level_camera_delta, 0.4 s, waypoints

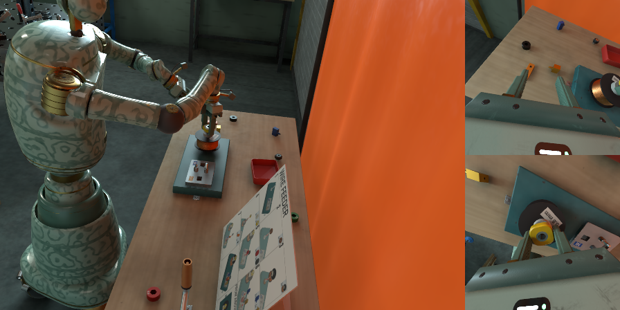R -21 770 1368, -1 100 -1, 55 -1 -84, 42. L -83 758 1581, 78 61 10, 14 -1 -99, 56. Base. Camera 886, 5 54 84, 100 -9 0

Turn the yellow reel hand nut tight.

R500500501500602498490 L500500500 B500500500
